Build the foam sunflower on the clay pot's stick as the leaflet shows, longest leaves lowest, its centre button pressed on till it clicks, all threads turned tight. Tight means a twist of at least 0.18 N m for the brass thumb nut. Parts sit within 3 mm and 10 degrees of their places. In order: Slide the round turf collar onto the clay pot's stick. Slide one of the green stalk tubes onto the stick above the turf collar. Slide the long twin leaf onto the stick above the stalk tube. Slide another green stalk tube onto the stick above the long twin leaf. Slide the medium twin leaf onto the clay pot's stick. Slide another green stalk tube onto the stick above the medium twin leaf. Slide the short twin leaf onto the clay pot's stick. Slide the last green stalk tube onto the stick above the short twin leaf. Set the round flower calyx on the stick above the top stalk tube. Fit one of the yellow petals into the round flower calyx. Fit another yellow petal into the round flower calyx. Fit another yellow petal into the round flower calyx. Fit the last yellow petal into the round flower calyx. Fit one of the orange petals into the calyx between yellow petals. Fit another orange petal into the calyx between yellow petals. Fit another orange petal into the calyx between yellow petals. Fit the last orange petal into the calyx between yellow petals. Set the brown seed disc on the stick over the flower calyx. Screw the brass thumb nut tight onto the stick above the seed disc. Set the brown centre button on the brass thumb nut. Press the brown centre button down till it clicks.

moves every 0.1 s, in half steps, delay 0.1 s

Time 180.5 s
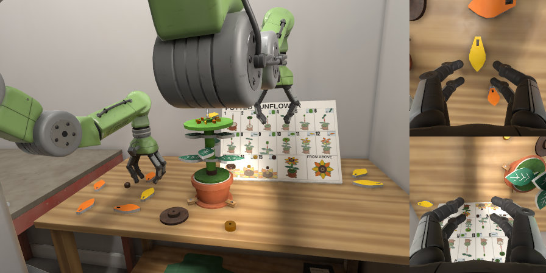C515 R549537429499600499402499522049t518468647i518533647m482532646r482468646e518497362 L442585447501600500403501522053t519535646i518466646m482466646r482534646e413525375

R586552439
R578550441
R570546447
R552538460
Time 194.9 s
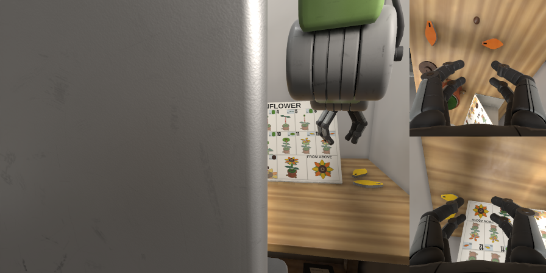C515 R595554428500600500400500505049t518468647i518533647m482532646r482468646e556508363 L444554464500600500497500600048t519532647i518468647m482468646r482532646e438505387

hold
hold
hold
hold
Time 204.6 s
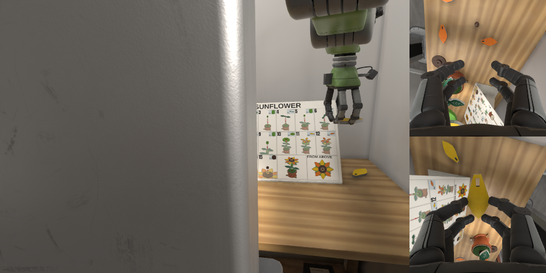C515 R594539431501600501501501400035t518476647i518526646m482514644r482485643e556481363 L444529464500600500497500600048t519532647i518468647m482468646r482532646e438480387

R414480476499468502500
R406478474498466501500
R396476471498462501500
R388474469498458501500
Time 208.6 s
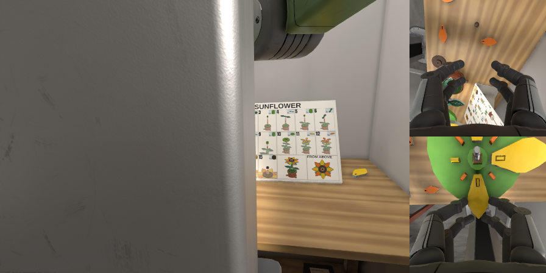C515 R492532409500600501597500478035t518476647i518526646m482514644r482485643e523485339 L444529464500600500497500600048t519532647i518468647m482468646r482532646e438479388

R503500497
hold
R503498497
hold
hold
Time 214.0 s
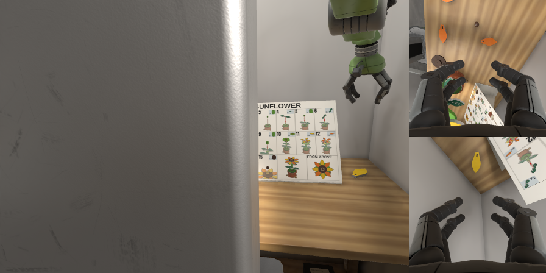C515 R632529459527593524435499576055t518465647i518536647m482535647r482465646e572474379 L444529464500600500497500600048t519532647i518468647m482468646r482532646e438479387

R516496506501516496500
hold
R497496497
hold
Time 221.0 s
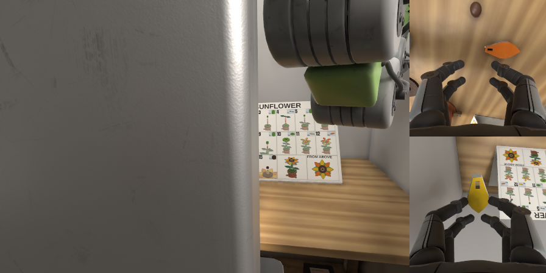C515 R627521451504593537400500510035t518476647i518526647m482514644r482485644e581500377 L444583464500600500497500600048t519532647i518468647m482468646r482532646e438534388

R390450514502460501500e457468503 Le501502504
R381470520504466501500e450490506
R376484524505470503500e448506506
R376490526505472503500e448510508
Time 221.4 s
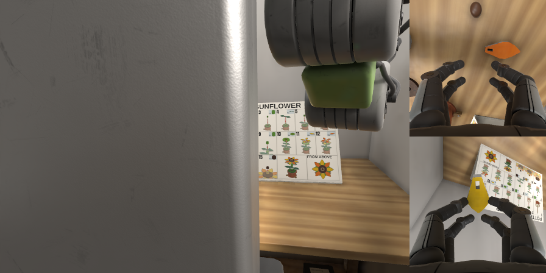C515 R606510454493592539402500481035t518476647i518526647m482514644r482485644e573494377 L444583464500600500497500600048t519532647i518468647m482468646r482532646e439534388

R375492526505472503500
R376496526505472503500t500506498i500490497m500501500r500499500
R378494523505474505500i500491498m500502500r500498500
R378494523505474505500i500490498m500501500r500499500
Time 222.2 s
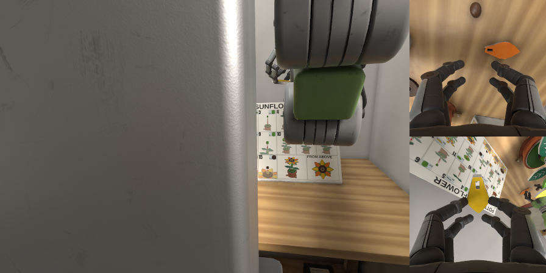C515 R555507465475588540416500446035t518476647i518527647m482515644r482483645e552499382 L444583464500600500497500600048t519532647i518468647m482468646r482532646e439534388

R377504499503470503500
R378506488501470502500
R381512475500470500500
R384514464499470498500
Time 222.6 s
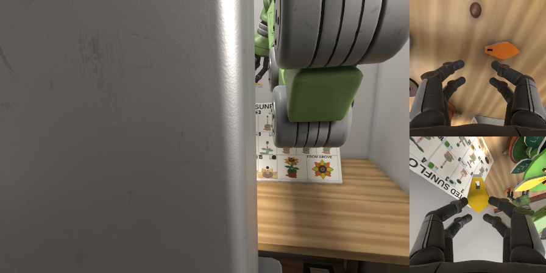C515 R530508466466587535429500430036t518476647i518527647m482518645r482480645e542501384 L444583464500600500497500600048t519532647i518468647m482468646r482532646e439534388

R389520450497468497500
R395522442495468495500i500493498r500501500
R397524437495468495500t500505499i500492498m500499500r500502500e452498463 Le501502504
R398526433496470495500i500491497m500497499r500503499e455496458 Le501504504
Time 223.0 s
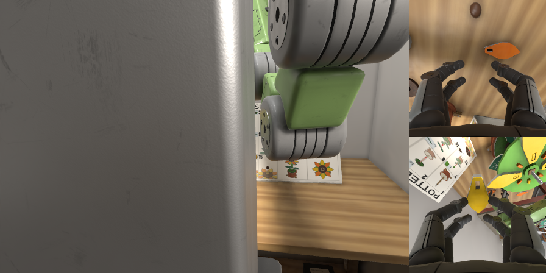C515 R506512457462589526445501416036t518476647i518527647m482518645r482480645e531504380 L444583464500600500497500600048t519532647i518468647m482468646r482532646e439534388

R400526432496470495500t500507498i500490497r500503499
R400526432496470493500t500508498i500489497m500496499r500503499
R406524437496470493500m500497499r500503499
R414524443496474493500t500507498i500491498m500499500r500501500
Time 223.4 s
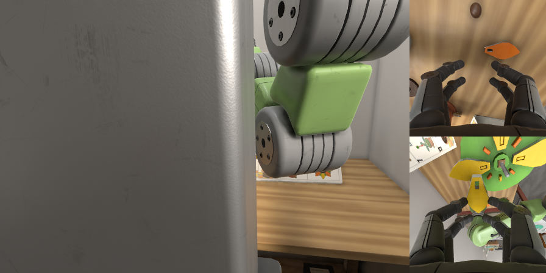C515 R485518443461591515465501406035t518475647i518526646m482515644r482484644e522504371 L444583464500600500497500600048t519532647i518468647m482468646r482532646e438535388

R441528460497482497500t500505499i500494499m500504501r500497501
R470530475498490499500t500504499i500495499r500495501
R493522490r500496501
R501508496
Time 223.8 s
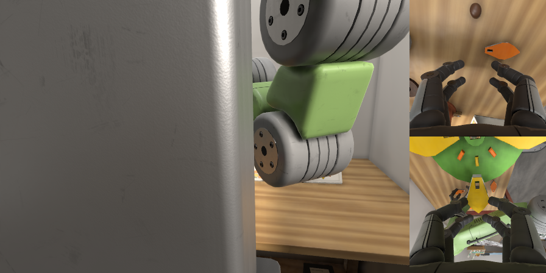C515 R472524435463593509478500403035t518475647i518527647m482517645r482482645e516507367 L444583464500600500497500600048t519532647i518468647m482468646r482532646e439535388

hold
hold
R517500495500498500500
R531504493500494500500
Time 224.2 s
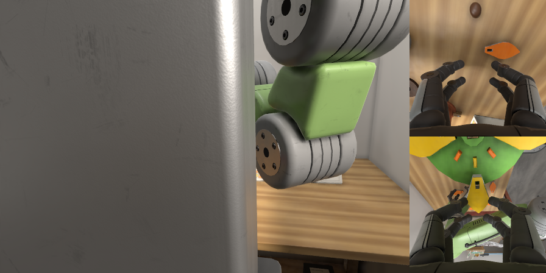C515 R472525434463593508478500402036t518475647i518527647m482518645r482481645e516508367 L444583464500600500497500600048t519532647i518468647m482468646r482532646e439535388

R531510493
R519512495500496500500
R509510495
R503506497
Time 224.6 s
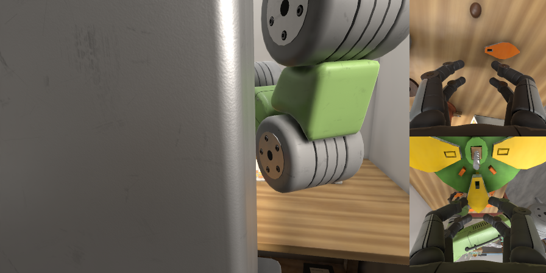C515 R477527434463593507481500402036t518475647i518527647m482518645r482481645e518508366 L444583464500600500497500600048t519532647i518468647m482468646r482532646e438535388

R501504498
R501504498500502500500
R501504498500504500500
R502504499
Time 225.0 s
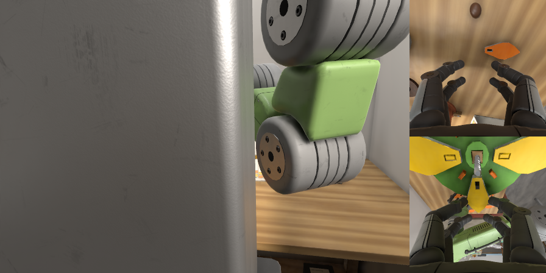C515 R477528434463593507481500402036t518475647i518527647m482518645r482481645e519509365 L444583464500600500497500600048t519532647i518468647m482468646r482532646e438535388

R502504499500502500500
R502504499500504500500
R504504499
R504502499500502500500
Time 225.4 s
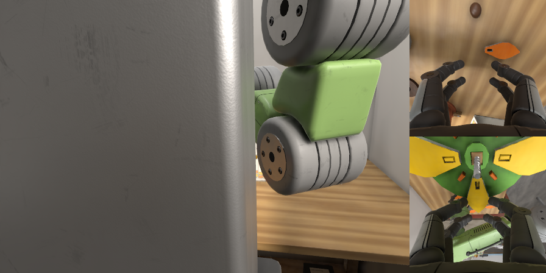C515 R477529434463593508478499402036t518475647i518527647m482518645r482481645e519510365 L444583464500600500497500600048t519532647i518468647m482468646r482532646e439535388

R504500499500502500500
hold
hold
hold
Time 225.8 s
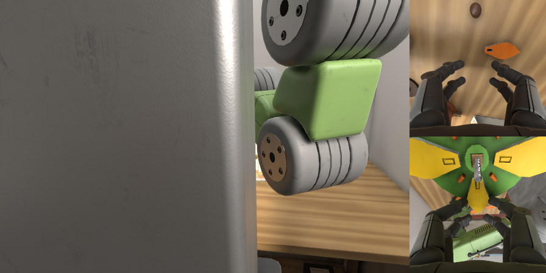C515 R478530434463593508477499403036t518475647i518527647m482518645r482481645e519511365 L444583464500600500497500600048t519532647i518468647m482468646r482532646e439535388

hold
Rt500502499i500497499
Rt500501500i500499500
Rt500499500i500501500m500501500r500499500
Rt500498500i500502500m500502500r500498500
Rt500498500i500502500m500503500r500497500
Rt500497500i500503500m500504500r500496500
Rt500494500i500506500m500511501r500490501
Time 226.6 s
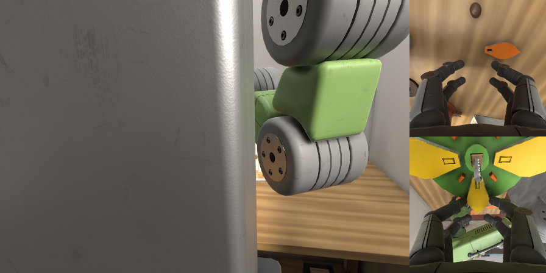C515 R478530434463593508477499403040t518473647i518529647m482520645r482479645e519511365 L444583464500600500497500600048t519532647i518468647m482468646r482532646e439535388

R499496498i500504500m500511501
R496482499i500501500r500492501
R496466499
R508448508503500503500m500502500
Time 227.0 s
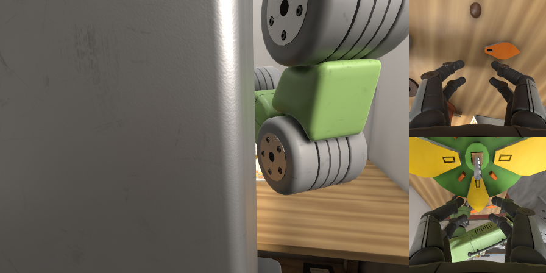C515 R477528435463593508477499403050t518467647i518533647m482530646r482470646e518510366 L444583464500600500497500600048t519532647i518468647m482468646r482532646e439535388

R531446521502502506500
R564466543503504512500
R591494560505506517500
R602510567505506519500
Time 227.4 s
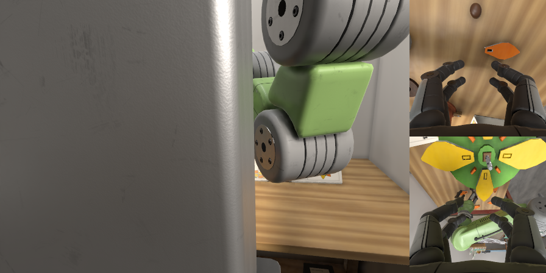C515 R483519439460591509476499403049t518467647i518532647m482532646r482468647e521504370 L444583464500600500497500600048t519532647i518468647m482468646r482532646e439535388

R599512566505506519500
R590512556507506517500
R587516544506506513500
R590524533505504509500
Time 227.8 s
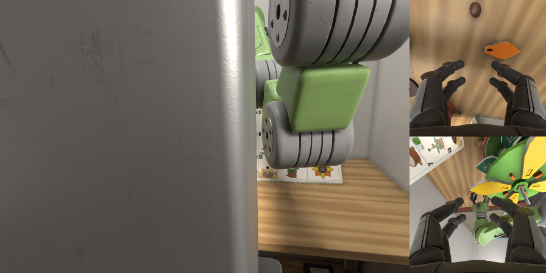C515 R502522453449585514472499404049t518467647i518532647m482532646r482468647e533508378 L444583464500600500497500600048t519532647i518468647m482468646r482532646e439535388

R600534522504504505500
R604546502501504498500
R602556480499502490500
R589558461496500485500
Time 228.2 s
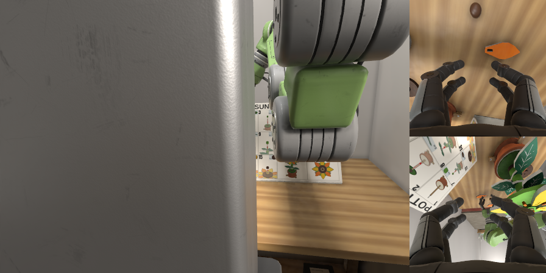C515 R522528459446582517470500405049t518467647i518532647m482532646r482468647e543510379 L444583464500600500497500600048t519532647i518468647m482468646r482532646e438535388

R574558446495498481500
R565562436494498479500
R563566429491496475500
R566568424491496474500
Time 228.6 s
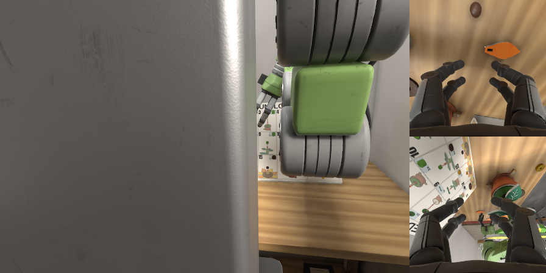C515 R539541449456589514470501404049t518467647i518532647m482532646r482468647e547514371 L444583464500600500497500600048t519532647i518468647m482468646r482532646e438535388

R566568424491496474500
R568570423491496474500
R568570423491496474500e495542452 Le500492500
R568570423493496473500e494556454 Le500490500
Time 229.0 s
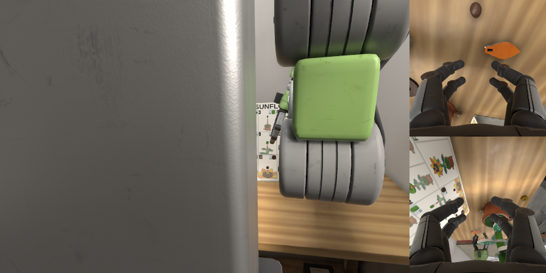C515 R553556434472596509473501404049t518467647i518532647m482532646r482468647e546519359 L444583464500600500497500600048t519532647i518468647m482468646r482532646e439535388

R566570424493496473500
R565566426493496473500
R560560432493496475500
R545550446492496479500
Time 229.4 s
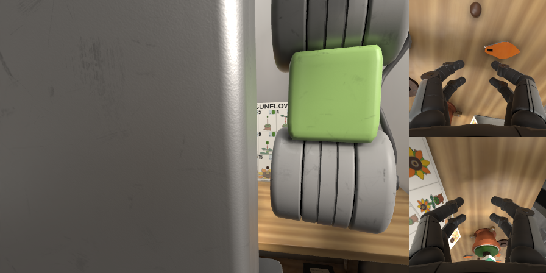C515 R568570418489599504475501403049t518467647i518532647m482532646r482468647e544529348 L444583464500600500497500600048t519532647i518468647m482468646r482532646e438534388

R532536460494498485500
R517516479
hold
hold
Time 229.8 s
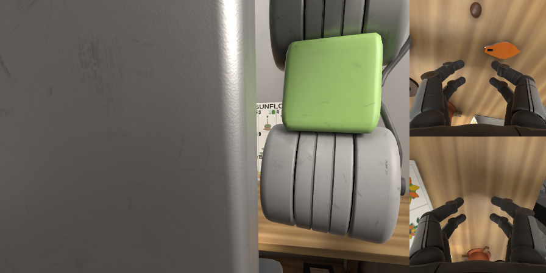C515 R576578410499600500477500403049t518467647i518532647m482532646r482468647e543533342 L444583464500600500497500600048t519532647i518468647m482468646r482532646e438534388

hold
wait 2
R498500499
hold
hold
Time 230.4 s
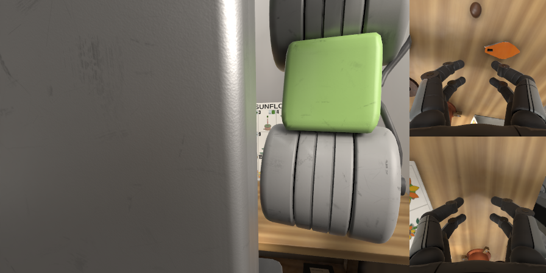C515 R575578410500600500477500403049t518467647i518532647m482532646r482468647e543533342 L444583464500600500497500600048t519532647i518468647m482468646r482532646e439534388

hold
R500496500 L499496498
R500488500 L499488498
R499476498e502498506 L499476498e501482502
R499478496e501500504 L499478498e501482502
R499486498e501498502 L499486498e501488502
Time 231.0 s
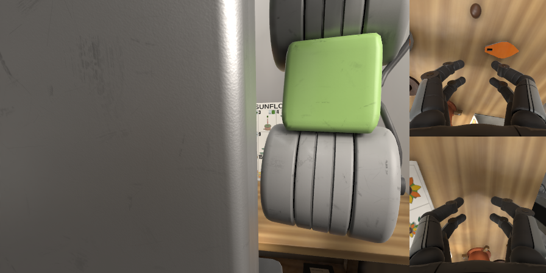C515 R575576410500600500477500403049t518467647i518532647m482532646r482468647e543533343 L444581464500600500497500600048t519532647i518468647m482468646r482532646e438532388

R499492498e501494502 L499492498e501494502
R500494500e499494502 Le501494502
R499492498e499494502 L499492498e501494502
R499492498e498494501 L499492498e501494502
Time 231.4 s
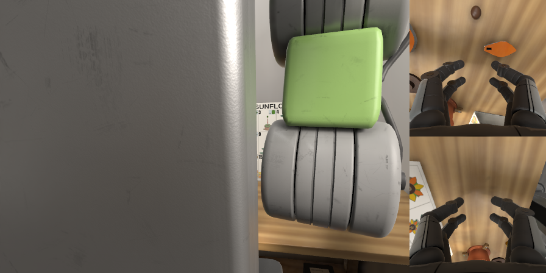C515 R575574410500600500477500403049t518467647i518532647m482532646r482468647e543532343 L444579464500600500497500600048t519532647i518468647m482468646r482532646e439530388

R499492498e498494501 L499492498e501494502
R499494498e498496501 L499494498e501494502
R499494498e499496502 L499494498e501494502
R499494498e501496502 L499494498e501494502
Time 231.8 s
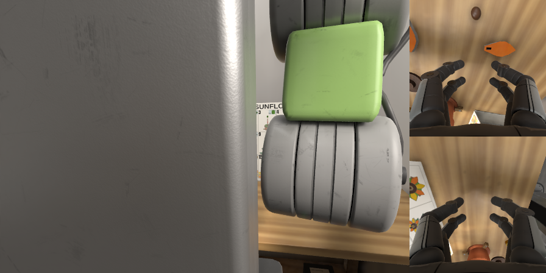C515 R575572410500600500477500403049t518467647i518532647m482532646r482468647e543531343 L444578464500600500497500600048t519532647i518468647m482468646r482532646e438529388

R499494498e500496500 L499492498e501494502
R499494498e498496501 Le501496502
R499494498e501496502 L499492498e501496502
R499494498e501496502 L499494498e501496502
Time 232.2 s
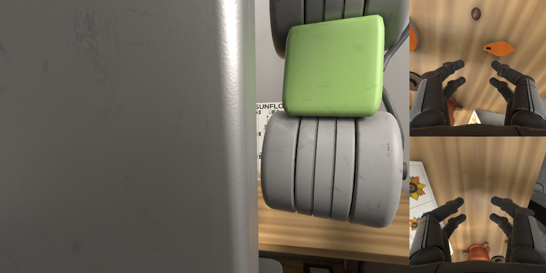C515 R575571410500600500477500403049t518467647i518532647m482532646r482468647e543530343 L444577464500600500497500600048t519532647i518468647m482468646r482532646e438528388

Re501496502 Le501496502
R499494498e500496500 L499496498e501496502
R499494498e501496502 L499494498e501494502
R500492500e501494502 L499492498e501494502
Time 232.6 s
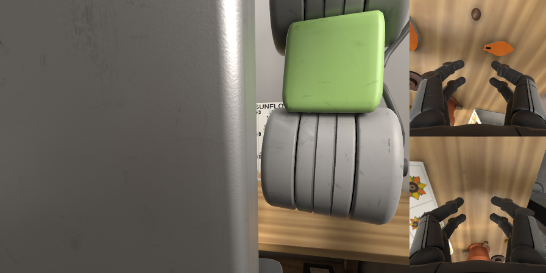C515 R575571410500600500477500403049t518467647i518532647m482532646r482468647e543529343 L444576464500600500497500600048t519532647i518468647m482468646r482532646e438527388

R499494498e501494502 L499492498e501494502
R499492498e500494500 L501492498e501494502
R499492498e500496500 L501492498e502494501
R499492498e501496502 L499492498e501494502
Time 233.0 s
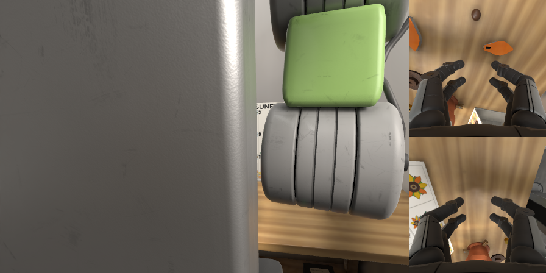C515 R575569410500600500477500403049t518467647i518532647m482532646r482468647e543528343 L444574464500600500497500600048t519532647i518468647m482468646r482532646e438526388

Re500496500 Le501496502
R499496498e500496500 L499496498e501496502
R499494498e501496502 L499494498e501494502
R499492498e501494502 L499492498e501494502
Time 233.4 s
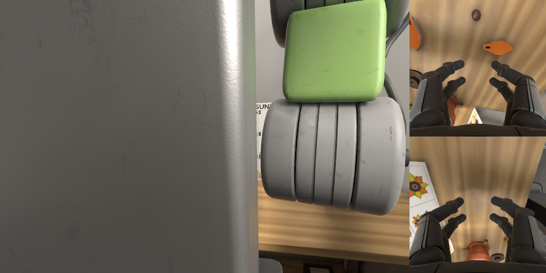C515 R575568410500600500477500403049t518467647i518532647m482532646r482468647e543527343 L444574464500600500497500600048t519532647i518468647m482468646r482532646e438525388

R501492498e501494502 L499492498e501494502
R501492498e501494502 L499492498e501494502
R500492500e501494502 L499492498e501494502
Re499496502 Le501494502
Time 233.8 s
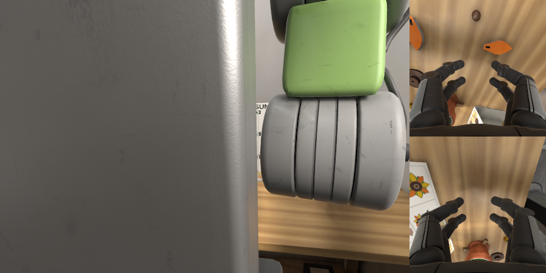C515 R575567410500600500477500403049t518467647i518532647m482532646r482468647e543525343 L444572464500600500497500600048t519532647i518468647m482468646r482532646e438524388

R499496498e498496501 L499494498e501494502
R499494498e498496501 L499494498e501494502
R499492498e498494501 L499492498e501494502
R499492498e498494501 L499492498e501494502
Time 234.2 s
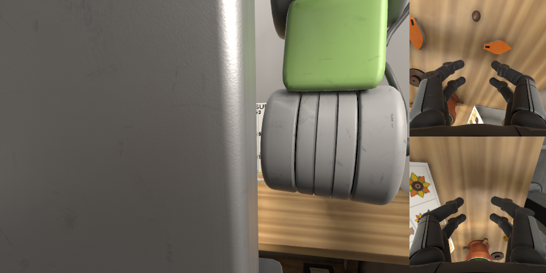C515 R575566410500600500477500403049t518467647i518532647m482532646r482468647e543524343 L444571464500600500497500600048t519532647i518468647m482468646r482532646e438523388

R499492498e498494501 L499492498e501494502
R499492498e498494501 L499492498e501494502
R499490498e499494502 L499490498e501492502
R499492498e498494501 L499490498e501492502
